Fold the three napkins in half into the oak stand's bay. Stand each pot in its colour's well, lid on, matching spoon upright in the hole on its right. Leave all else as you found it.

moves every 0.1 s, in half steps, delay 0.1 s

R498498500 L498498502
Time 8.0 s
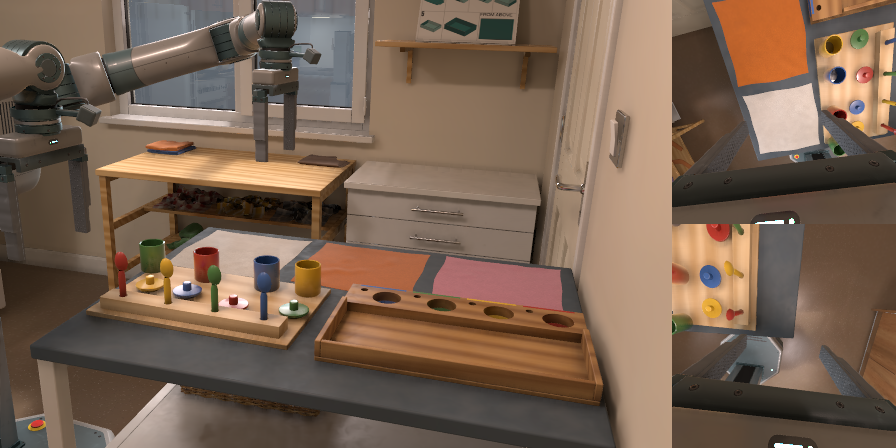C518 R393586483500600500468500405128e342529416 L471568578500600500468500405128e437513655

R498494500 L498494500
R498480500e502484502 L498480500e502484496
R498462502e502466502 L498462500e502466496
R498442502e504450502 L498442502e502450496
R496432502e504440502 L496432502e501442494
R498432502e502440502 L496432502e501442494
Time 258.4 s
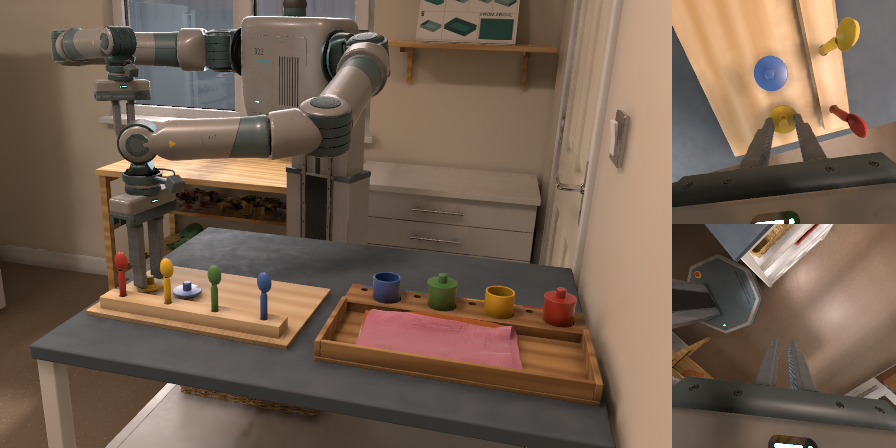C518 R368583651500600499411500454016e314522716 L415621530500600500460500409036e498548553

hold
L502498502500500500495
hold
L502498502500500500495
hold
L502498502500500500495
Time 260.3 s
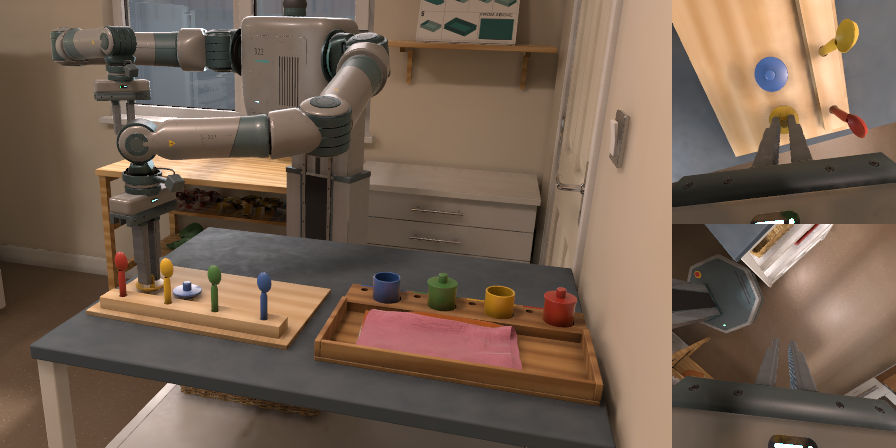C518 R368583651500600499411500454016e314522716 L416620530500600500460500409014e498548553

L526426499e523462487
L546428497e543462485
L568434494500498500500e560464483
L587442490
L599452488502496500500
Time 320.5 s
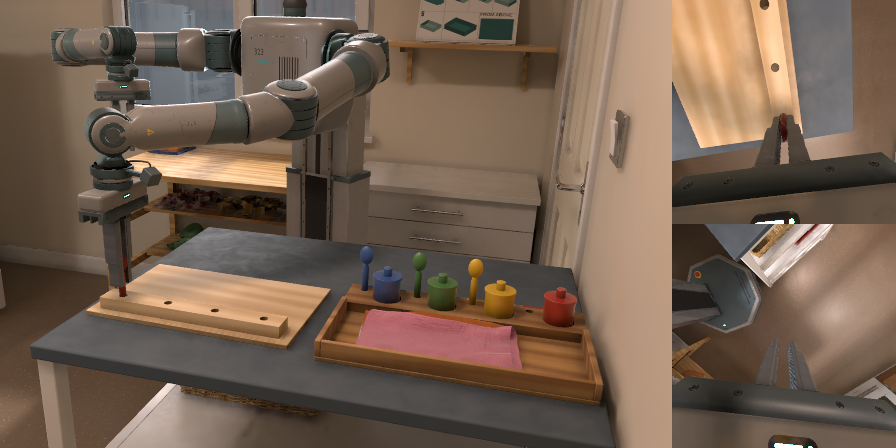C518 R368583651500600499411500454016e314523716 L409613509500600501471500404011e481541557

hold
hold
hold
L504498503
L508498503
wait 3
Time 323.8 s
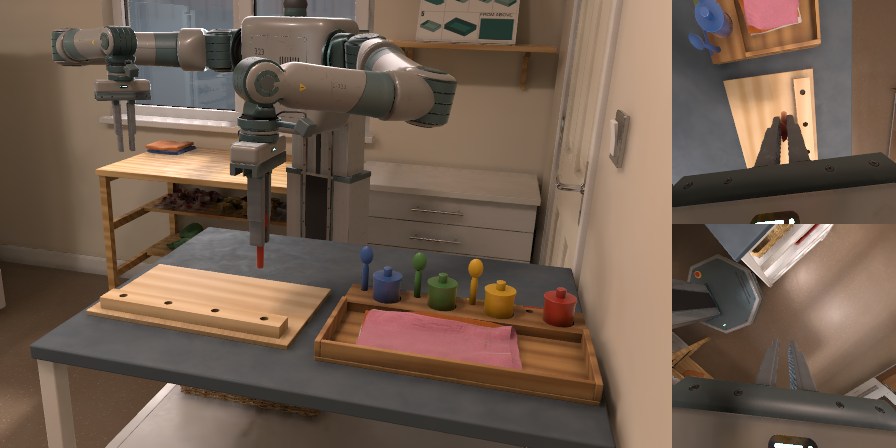C518 R368583651500600499411500454016e314523716 L476591504499600500474500404011e548532551

L634496488
L636496490500498498500
L636496490
L636496490500498500500
L636496490500498500500e581488539
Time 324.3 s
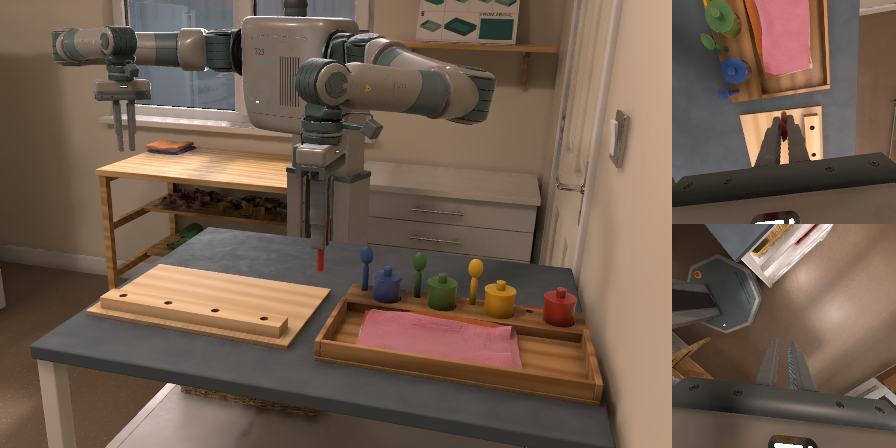C518 R368583651500600499411500454016e314523716 L500591502500600500474500403011e563531556

L636496490e575484537
L634496490
L632496492500498500500
L632496492
L632498494
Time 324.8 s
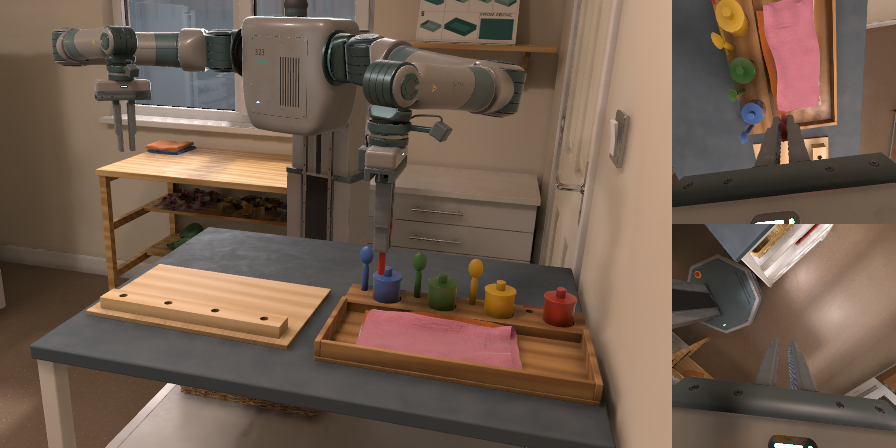C518 R368583651500600500411500454016e314523716 L528590499499600500476500403011e582528566

L631498497
L631498497
L629498497
L629498497
L629498499
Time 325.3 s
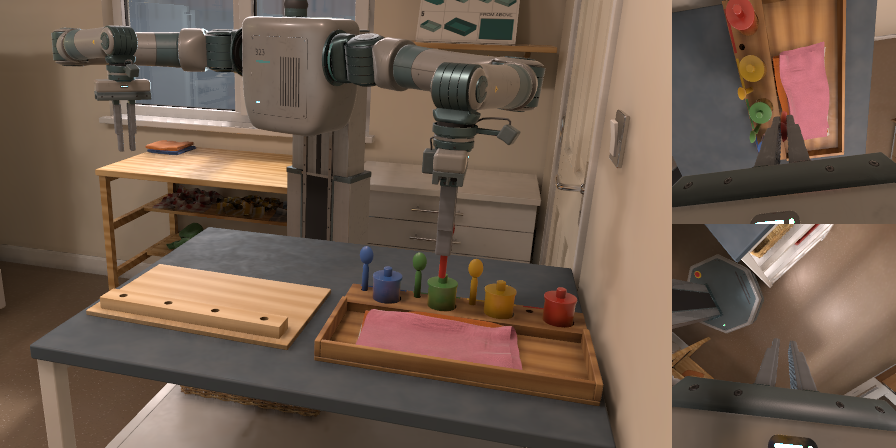C518 R368583651500600500411500454016e314523716 L553591498499600500476500403011e592527574

L627500503
L622500506500500498500
L610502511
L601504518
L590514532
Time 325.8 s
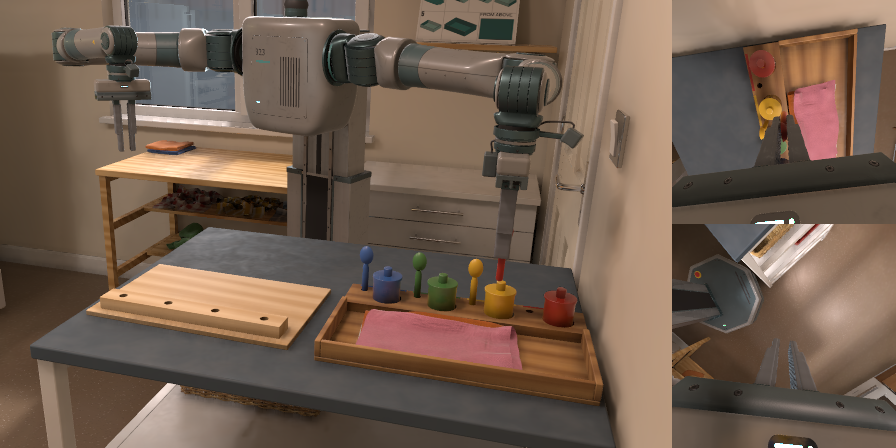C518 R369583651500600500411500454016e314523716 L576591499500600500476500403011e599525581

L582524543
L568538548
L554548546
L537560536
L523564523
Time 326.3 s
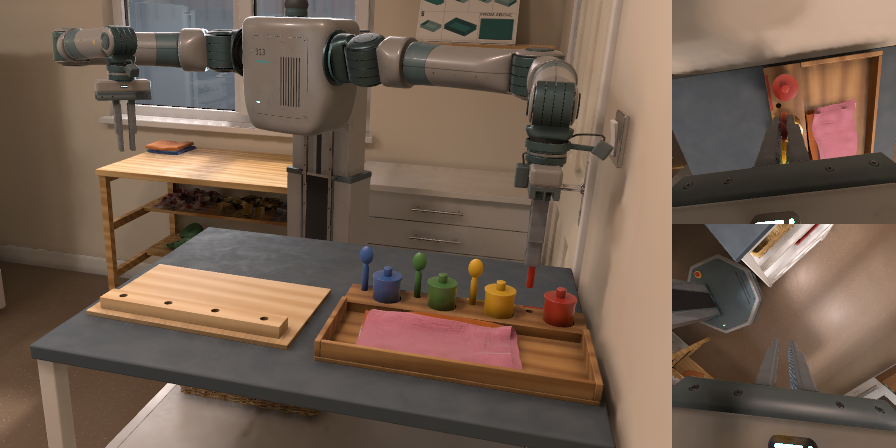C518 R369583651500600500411500454016e314523716 L589599506500600500476500403011e607523589

L510552515
L505530507
hold
hold
hold
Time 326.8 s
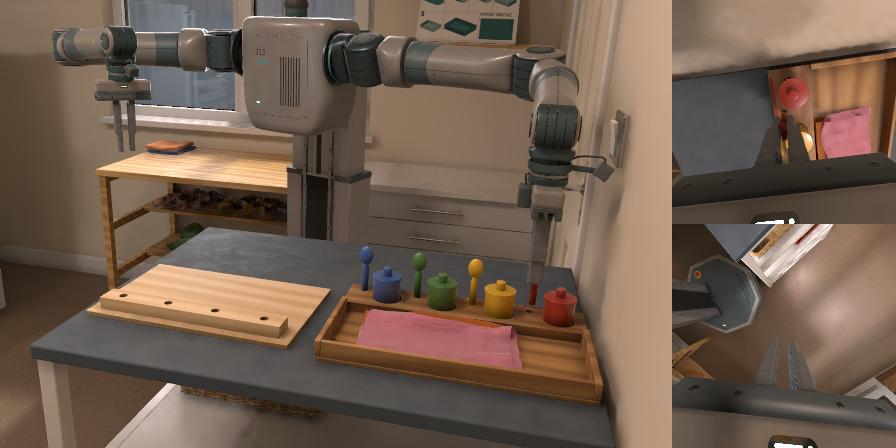C518 R368583651500600500411500454016e314523716 L591606508500600500476500403011e607523590

hold
hold
hold
L496496502
L494496503
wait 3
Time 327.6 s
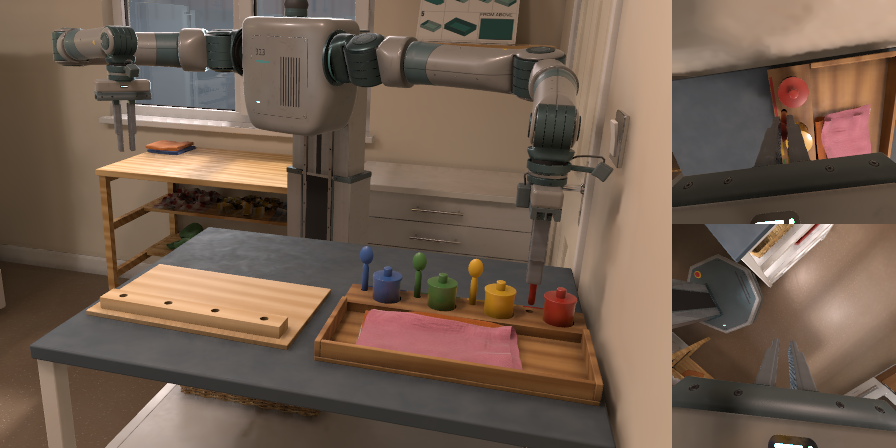C518 R368583651500600500411500454016e314523716 L590606508500600500476500403011e607523590

hold
L498500502
L498504502
L498510502
L500512504
L500514504
L498516504
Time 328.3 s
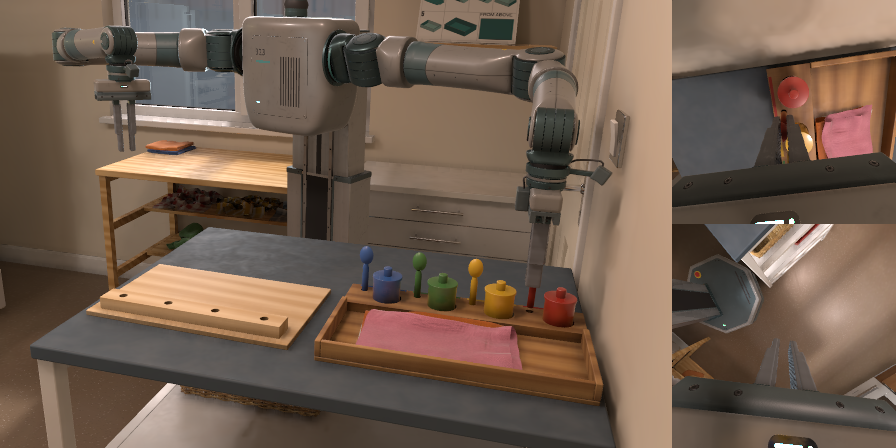C518 R368583651500600500411500454016e314523716 L590608508500600500476500403011e607523590

L498516502
L498518502
L498518502
L498518502
L500514504
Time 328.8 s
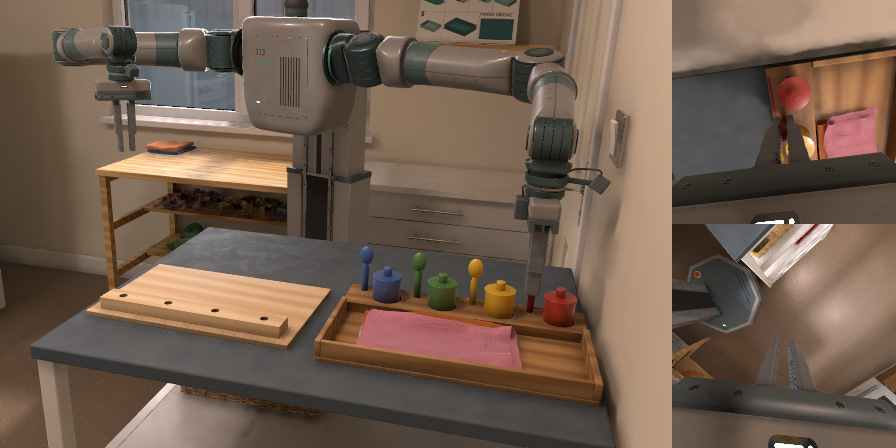C518 R368583651500600500411500454016e314523716 L590612508500600500476500403011e606524589

L500512502
hold
hold
hold
hold
L500498504500500500525
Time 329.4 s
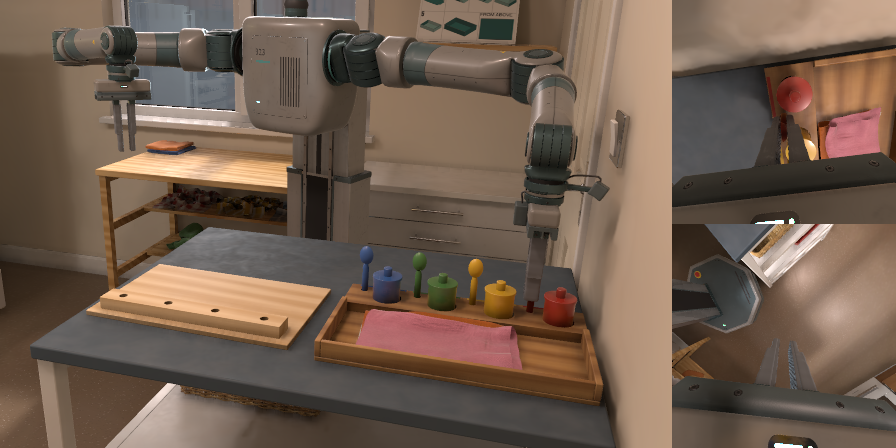C518 R368583651500600500411500454016e314523716 L590614508500600500476500403011e606525589

hold
L500496504
hold
hold
L498496502
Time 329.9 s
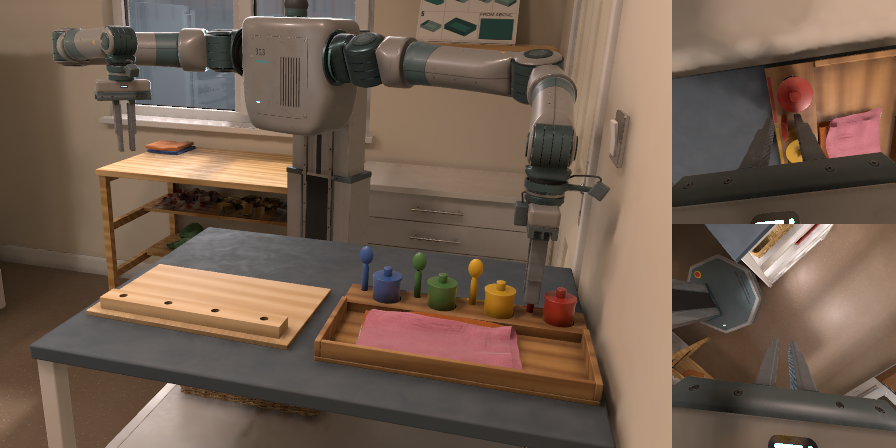C518 R368583651500600500411500454016e314523716 L590614508500600501476501403036e606525589

hold
hold
hold
hold
hold
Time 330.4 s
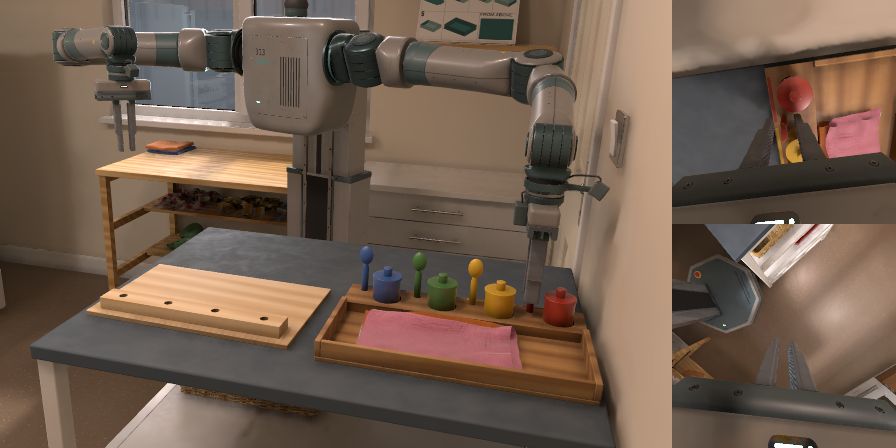C518 R368583651500600500411500454016e314523716 L590614508500600501476501403036e606525589

hold
L498474502
L498450502
L496424502
L491410505500500500540
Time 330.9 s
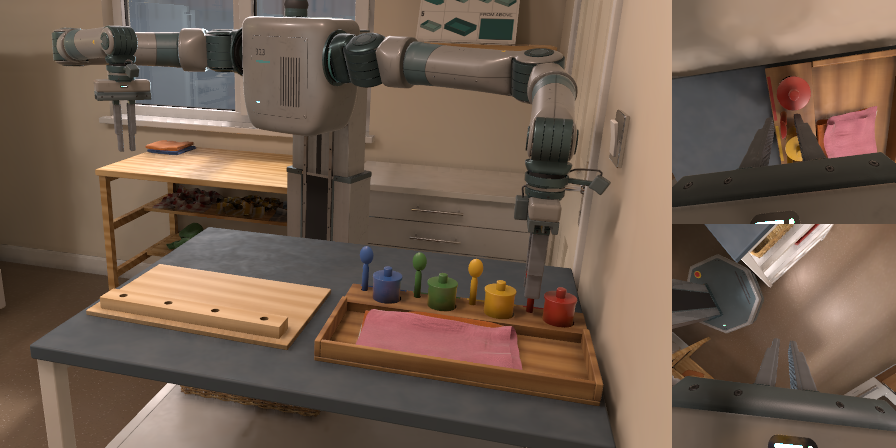C518 R368583651500600500411500454016e314523716 L590609508500600500476500403036e607524590

L483402508500500500540
L477398509500500500540
L470398516500500500540
L462400519500500500538
L455408528
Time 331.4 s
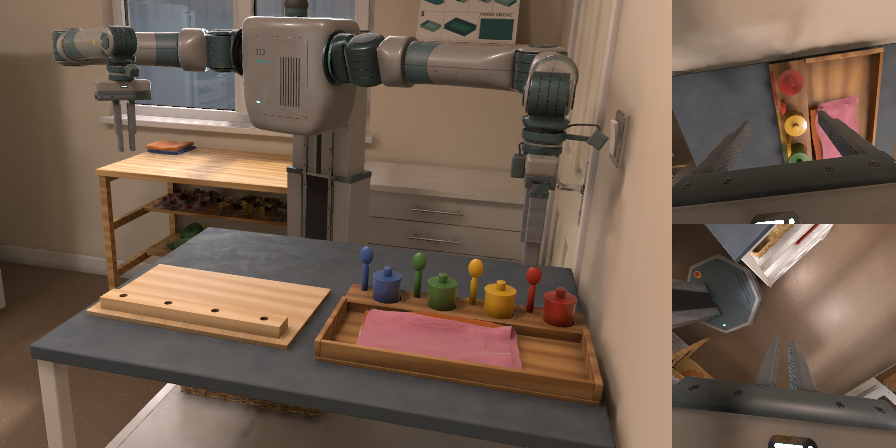C518 R368583651500600500411500454016e314523716 L585590509500600500476500403128e608521592

L451414532
L450426536
L452436536
L465456528
L480474518
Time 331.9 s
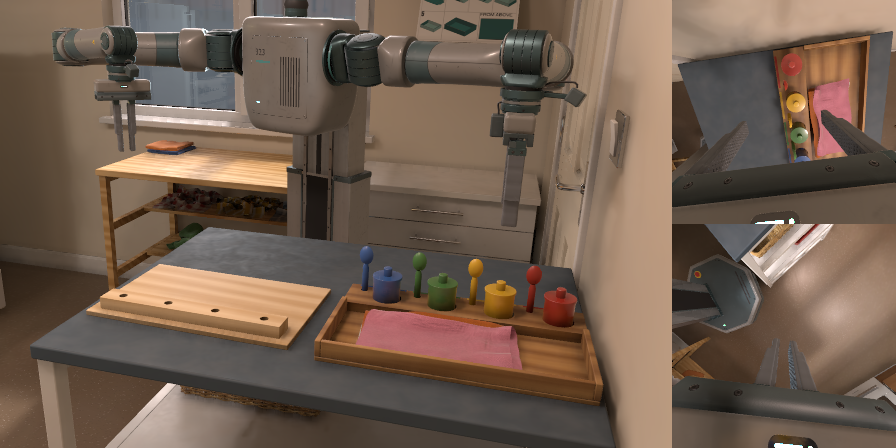C518 R368583651500600500411500454016e314523716 L576576515500600500476500403128e609519593

hold
hold
hold
hold
hold
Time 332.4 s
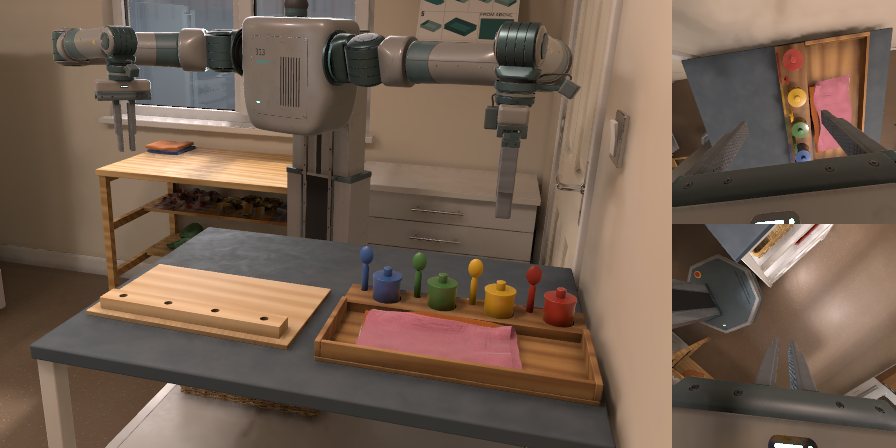C518 R368583651500600500411500454016e314523716 L575575516500600500476500403128e609519593

hold
hold
hold
hold
hold
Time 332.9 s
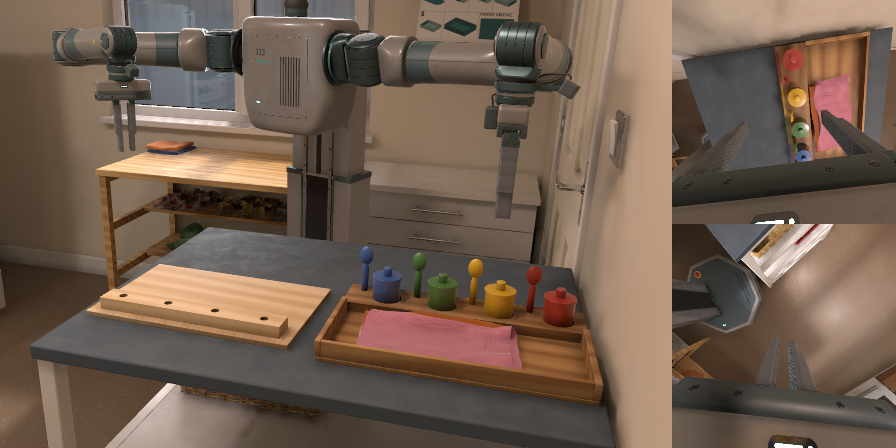C518 R368583651500600500411500454016e314523716 L575575516500600500476500403128e609519593

done
